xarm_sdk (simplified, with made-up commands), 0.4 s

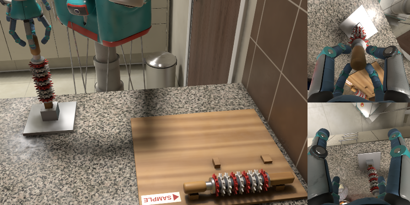R 350 60 1178, 0 0 -100, 0 100 0, 126, tips 0 -73 123, 72 0 123, 0 72 123, -72 0 123. L 448 272 1173, 0 0 -100, -50 -86 0, 41, tips 0 27 123, 28 0 123, 0 -27 123, -27 0 123. Base. Camera 801 1115 1568, -57 -57 -59, -70 71 0
right.set_servo_cartesian([349.6, 60.1, 1177.6, 180.0, -0.1, 180.0])
right.set_gripper_position(850)
right.move_thumb(0.0, -72.6, 123.2)
right.move_index(72.4, 0.0, 123.3)
right.move_middle(0.0, 72.4, 123.3)
right.move_ring(-72.4, 0.0, 123.3)
left.set_servo_cartesian([447.8, 271.6, 1172.9, -179.8, 0.1, -30.3])
left.set_gripper_position(278)
left.move_thumb(0.0, 27.4, 122.5)
left.move_index(27.5, 0.0, 123.1)
left.move_middle(0.0, -27.2, 122.7)
left.move_ring(-27.4, 0.0, 122.9)
base.move(0.0, 0.0, 0.0)

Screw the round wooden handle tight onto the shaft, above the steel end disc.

right.set_servo_cartesian([349.5, 60.3, 1178.0, 180.0, -0.1, 180.0])
left.set_servo_cartesian([447.1, 271.5, 1172.8, -179.9, -0.1, 21.4])
left.set_gripper_position(281)
left.move_thumb(0.0, 27.5, 122.5)
left.move_index(27.7, 0.0, 123.1)
left.move_middle(0.0, -27.3, 122.7)
left.move_ring(-28.2, 0.0, 122.9)
base.move(0.1, 0.2, 0.0)
